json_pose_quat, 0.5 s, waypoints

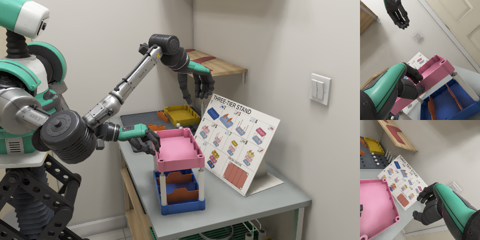R 553 -176 398, 12 11 -99, 75 64 16, 29, tips 15 25 124, 21 69 125, 4 69 125, -12 70 122, -28 72 109. L 426 -88 190, 58 7 -81, -81 5 -58, 0, tips 15 -41 124, 23 -56 125, 5 -55 125, -10 -43 56, -22 -41 51. Base. Camera 380 -1168 694, 12 93 -34, 99 -14 -4
{"right": {"position": [0.553, -0.176, 0.398], "rotation": [0.032, 0.417, 0.905, 0.073], "gripper": 0.029, "thumb": [0.015, 0.025, 0.124], "index": [0.021, 0.069, 0.125], "middle": [0.004, 0.069, 0.125], "ring": [-0.012, 0.070, 0.122], "little": [-0.028, 0.072, 0.109]}, "left": {"position": [0.426, -0.088, 0.190], "rotation": [0.244, -0.664, 0.681, -0.189], "gripper": 0.000, "thumb": [0.015, -0.041, 0.124], "index": [0.023, -0.056, 0.125], "middle": [0.005, -0.055, 0.125], "ring": [-0.010, -0.043, 0.056], "little": [-0.022, -0.041, 0.051]}, "base": [0.000, 0.000, 0.000]}

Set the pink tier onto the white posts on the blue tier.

{"right": {"gripper": 0.030, "index": [0.021, 0.069, 0.126], "little": [-0.027, 0.072, 0.109]}, "left": {"position": [0.426, -0.088, 0.175], "rotation": [0.246, -0.664, 0.680, -0.190], "thumb": [0.015, -0.055, 0.119], "index": [0.022, -0.048, 0.121], "middle": [0.005, -0.044, 0.118], "little": [-0.021, -0.041, 0.051]}}
